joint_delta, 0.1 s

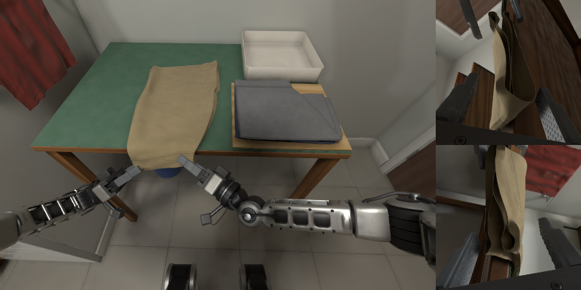R joints 34 26 -93 92 -93 -35 17, 399 81 767, 62 78 4, -37 25 90, 69. L joints 27 41 -79 47 23 90 -108, 406 222 739, 38 -85 37, 78 8 -62, 67. Torso joints 354. Base. Head 0 53. Camera 115 0 1219, 61 0 -79, 0 -100 0

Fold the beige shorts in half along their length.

R500500500500500500500481 L500500500500500500500482 B500500500 E501499
